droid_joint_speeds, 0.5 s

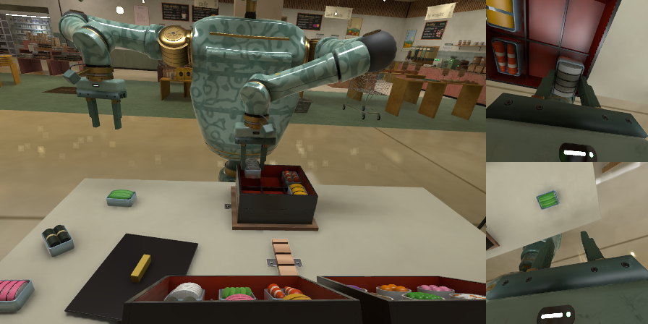R joints 54 101 -51 136 123 -99 -104, 290 -401 212, 1 0 -100, -13 -99 0, 52. L joints 103 11 -114 115 110 -80 126, 336 13 121, 0 1 -100, 0 -100 -1, 45. Torso joints 355. Base. Camera 1019 -78 447, -90 8 -42, 6 100 7

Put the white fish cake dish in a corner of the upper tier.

[-0.01, -0.01, -0.02, -0.01, -0.03, 0.01, -0.01, 0.53, -0.15, -0.02, -0.03, -0.06, -0.14, 0.00, 0.01, 0.61, 0.006, 0.000, 0.000, 0.000]
